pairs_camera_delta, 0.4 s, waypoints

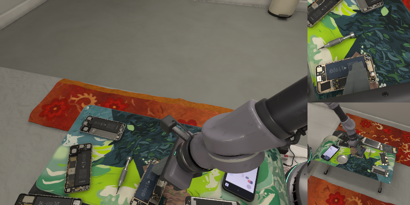R 12 173 500, -41 44 80, 42 -68 60, 0. Camera 941, 0 -66 -75

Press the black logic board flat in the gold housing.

position x=-1 y=+3 z=+3
